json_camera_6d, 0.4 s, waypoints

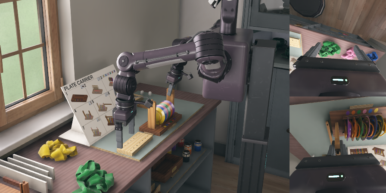R 142 -20 2286, -22 85 48, -50 32 -81, 13. L -70 151 1505, 0 93 37, -31 35 -88, 110. Base. Camera 973, 0 -93 -36
{"right": {"position": [0.142, -0.020, 2.286], "rotation": [0.841, 0.412, -0.351, -0.496, 0.324, -0.806], "gripper": 0.013}, "left": {"position": [-0.070, 0.151, 1.505], "rotation": [0.949, 0.117, -0.292, -0.315, 0.347, -0.883], "gripper": 0.110}, "base": [0.000, 0.000, 0.000]}

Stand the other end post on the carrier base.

{"right": {"position": [0.142, -0.006, 2.292], "rotation": [0.841, 0.408, -0.356, -0.497, 0.319, -0.807], "gripper": 0.007}, "left": {"position": [-0.070, 0.150, 1.506], "rotation": [0.949, 0.116, -0.292, -0.314, 0.346, -0.884], "gripper": 0.110}, "base": [0.000, 0.000, 0.000]}
